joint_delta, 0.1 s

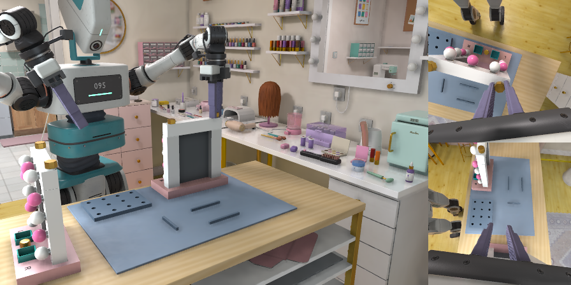R joints 138 56 -122 80 -47 86 133, 504 -301 306, 16 40 -90, 93 -36 0, 33. L joints 122 21 -112 61 -60 97 45, 557 177 263, 0 0 -100, -16 99 0, 23. Torso joints 363. Base. Camera 1338 -791 503, -61 75 -27, 78 63 1

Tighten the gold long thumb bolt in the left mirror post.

R502502500503499499501500 L483508538502470517244477 B500500500
